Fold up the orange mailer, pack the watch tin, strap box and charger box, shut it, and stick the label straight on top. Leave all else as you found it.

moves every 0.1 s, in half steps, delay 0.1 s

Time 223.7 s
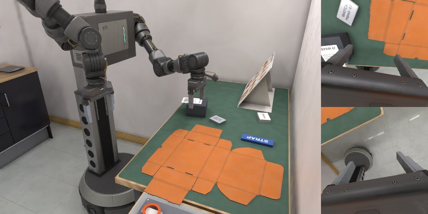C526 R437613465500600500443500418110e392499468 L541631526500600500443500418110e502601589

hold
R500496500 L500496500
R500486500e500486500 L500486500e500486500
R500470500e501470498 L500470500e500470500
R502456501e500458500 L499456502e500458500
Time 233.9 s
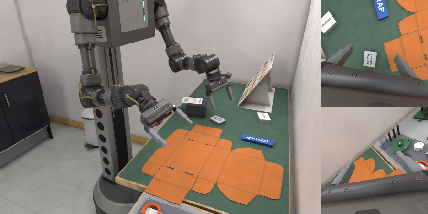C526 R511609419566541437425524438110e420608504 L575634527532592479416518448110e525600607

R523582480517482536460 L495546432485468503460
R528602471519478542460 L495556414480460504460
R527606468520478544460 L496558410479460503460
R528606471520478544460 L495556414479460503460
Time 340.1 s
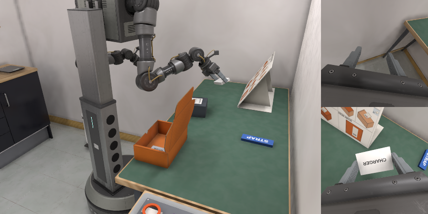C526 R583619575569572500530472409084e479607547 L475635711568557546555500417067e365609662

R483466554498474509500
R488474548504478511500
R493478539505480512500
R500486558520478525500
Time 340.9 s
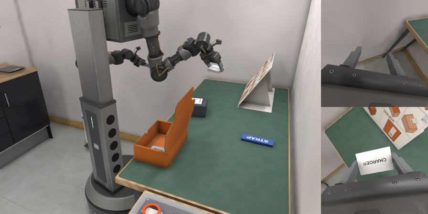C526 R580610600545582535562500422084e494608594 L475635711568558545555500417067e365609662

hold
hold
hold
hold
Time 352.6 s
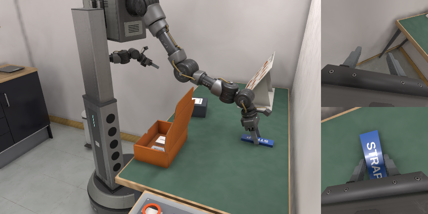C526 R609665489533593482451500413047e529593541 L490635709573557538546500411067e375609672

R500500500500500500497
hold
R500498500500500500497
R500498500500500500497
R500484500500500500497
R500460500
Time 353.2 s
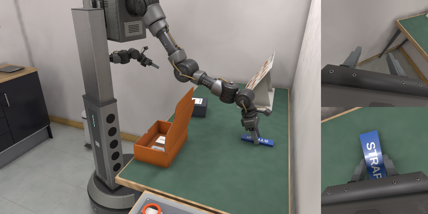C526 R609665489533593482451500413043e529593541 L490635709573557538546500411067e375609672

R497442500500500500497
R497434500
R499448502
R500474500
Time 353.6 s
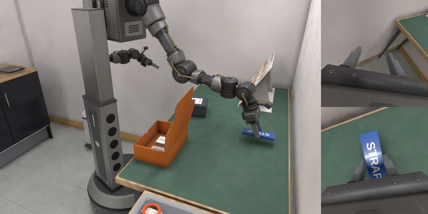C526 R609654489533593482451500413043e527594543 L490635709573557538546500411067e375609671

hold
hold
hold
R490468539500494497500
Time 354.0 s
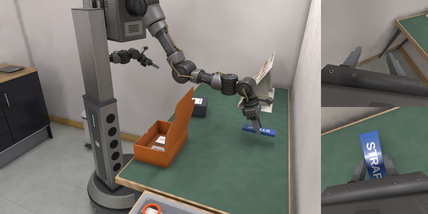C526 R609651489533593482451500413043e527595543 L490635709573557538546500411067e375609671

R481438578500490497500
R471432604498488496500
R468442615500488494500
R467456619500488494500
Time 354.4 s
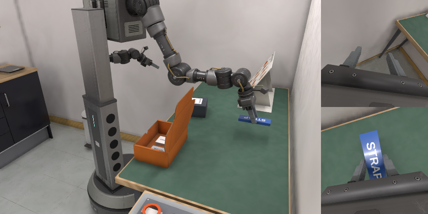C526 R606641502536592483457501410043e520601552 L490635709572557538546500411067e375609671

R468460620500486494500
R470464619500486494500
R468466620501488496500
R466468623500488494500
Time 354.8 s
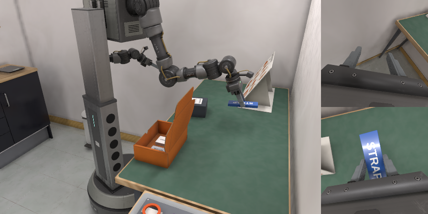C526 R599632526541590486465502406043e509607564 L490635709572557538546500411067e375609671

R466468623500486494500
R467468625500484494500e448510500
R468468623500486494500e459506483
R467470625500486494500
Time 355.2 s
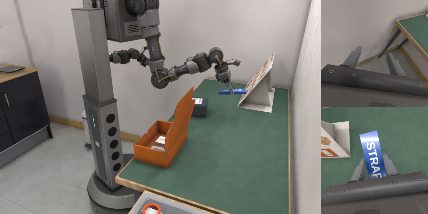C526 R592625552546588489474502403043e496610565 L490635709573557538546500411067e375609671

R467470622500486494500
R467470625498486493500
R468470623498488493500
R467470625500488494500
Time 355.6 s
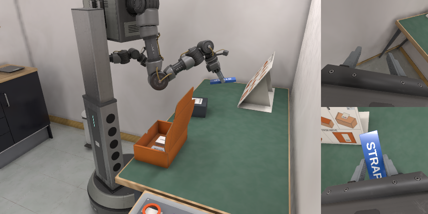C526 R585619577551586492483501401043e494609555 L490635709573557538546500411067e375609671

R468468623500486494500
R467466625500486494500
R468468615498486493500
R479478574
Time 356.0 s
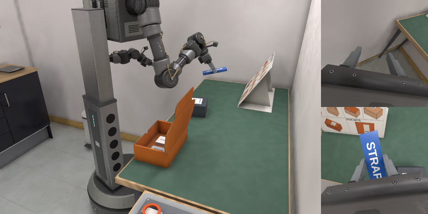C526 R578612602555583495491500400043e506606554 L490635709572557538546500411067e375609671

hold
R499500504
hold
R500500500501498498500
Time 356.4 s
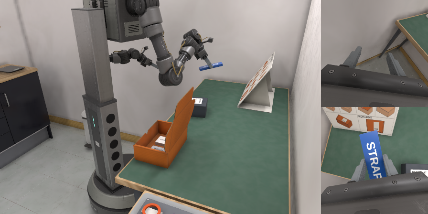C526 R575610612557582497495499400043e510606558 L490635709573557538546500411067e375609671

B494500498
R499500502500500500500 B484500495
B471500491
B461500487
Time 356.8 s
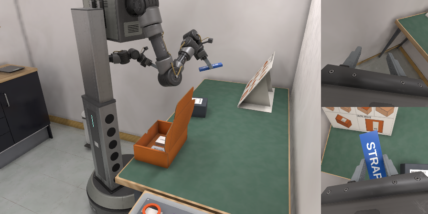C526 R574610609557582497495500400043e508606555 L489636707573558537546500411067e373609670

B451501484
B443501480
B437501480
R498498499 L500500500 B433501478
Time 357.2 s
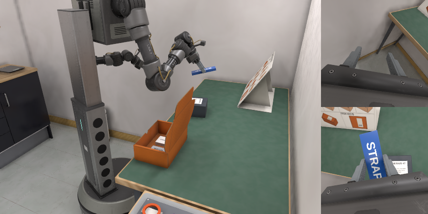C526 R559610588557582494490500401043e490606538 L479635690575557534541500409067e362609660

B433501477
B433501476
B436501477
B441501479
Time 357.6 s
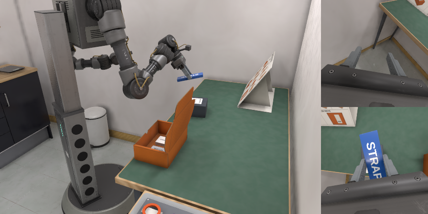C526 R535610561557582491483500401043e464606516 L462635668577557529535500406067e344609645

B448501482
R503502505 L502502504 B456501485
B467501488
B478500493
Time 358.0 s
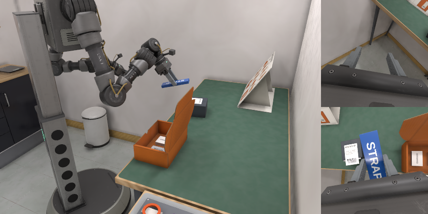C526 R517609541556582488478500402043e441606498 L449635652578557525530500405067e329609635

B490500497
B498500495
B501500487
B500500475
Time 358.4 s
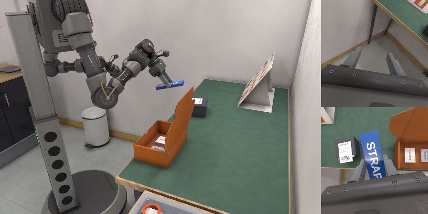C526 R509609535556582487476500403043e436606494 L444635646579557523528500404067e325609632

R498498496 L500498497 B500500464
R497498492 B500500454
Re495502506 B500500446
L501500498 B500500439
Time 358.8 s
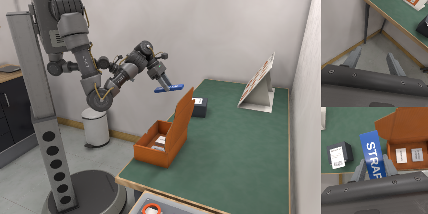C526 R508610524555582482469500405043e429606488 L451635640580557517521500402067e332609635

L503502500 B500500431
B500500426
R497498497 B500500421
B500500420
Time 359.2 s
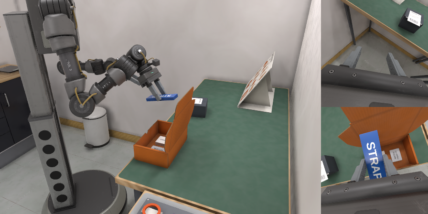C526 R496610493549582471449500414043e413606477 L467635619582557500499500400067e348609640

R498500499 B500500418
B500500417
B500500420
B500500424
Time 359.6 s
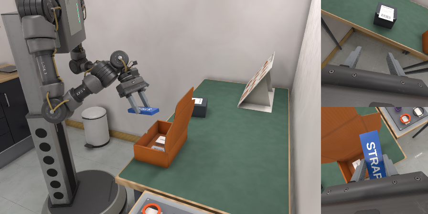C526 R476610462541582460430500428043e391606467 L477635592579557480476500403067e367609641

B500500428
B500500433
B500500441
R502498501 B500500450
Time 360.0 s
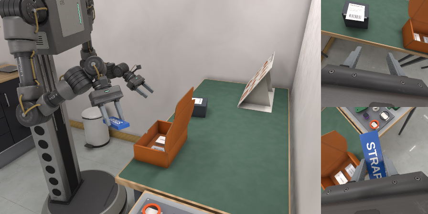C526 R455610442533582453418500443043e371606463 L481635569574557465458500409067e384609638

B500500459
B500500468
R500500503 L500500503 B500500478
R503500503 B500500490
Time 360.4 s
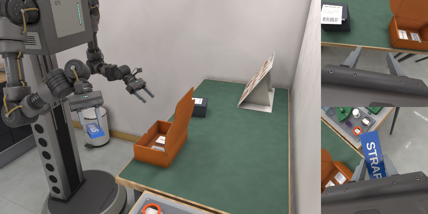C526 R438610430526582449411500455043e359606462 L481635552569557455445500416067e394609634

L500500503
L500500503
hold
hold
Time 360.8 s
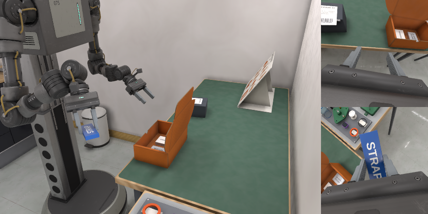C526 R435610428524582448409500458043e357606462 L481635549567557453443500418067e395609634

hold
R526524531493466505500
R557546562488432511500
R580560576484418515500
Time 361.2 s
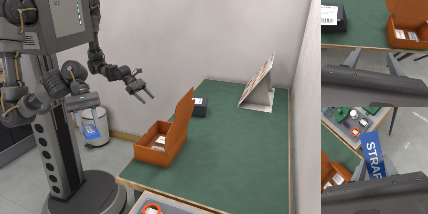C526 R437611430528581449413498451043e356606462 L481635549567557453443500418067e395609634

R592560574484418518500
R602558566485418524500
R607554563487416528500
R611548564487412531500
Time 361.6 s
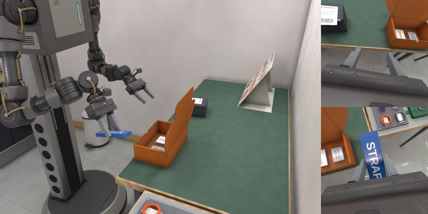C526 R455624445543581461456481412043e361605460 L481635549567557453443500418067e395609634

R609540564490410533500
R609532567496408536500
R603524570504408535500e665454581
R595514576514406533500e671428562
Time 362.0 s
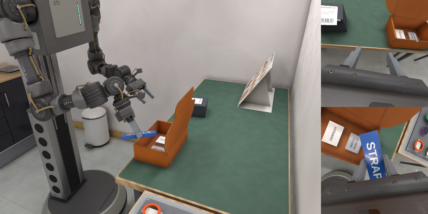C526 R477633458541590483523472407043e386605475 L481635550567557453443500418067e395609634

R580504585523408528500e655414543
R554504594533412517500e620418526
R529506593538420508500e585430499
R509504560524452502500
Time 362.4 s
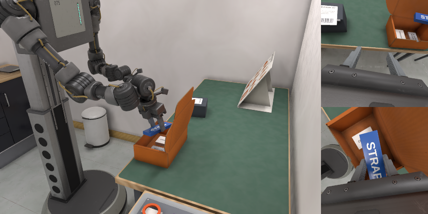C526 R494635475522596519580493440043e418588485 L481635549567557453443500418067e395609634

R502500523510482501500
hold
hold
hold
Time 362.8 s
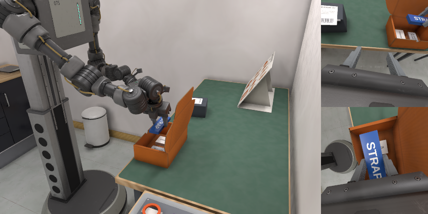C526 R496636483515593534591500459043e423582484 L481635549567557453443500418067e395609634

hold
R498500499
hold
hold
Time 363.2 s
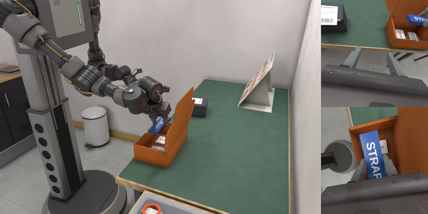C526 R496636483515593534591500459043e423583484 L481635550567557453443500418067e395609634

hold
R499544502
R499588502
R497606497
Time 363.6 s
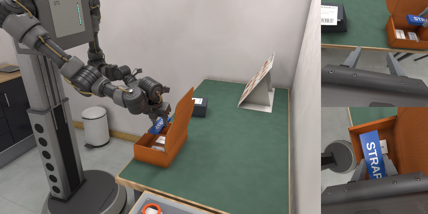C526 R496638483515593534591500459043e422584482 L481635550567557453443500418067e395609634

R500590497
R500566497
R498544499500500497511
R500520500
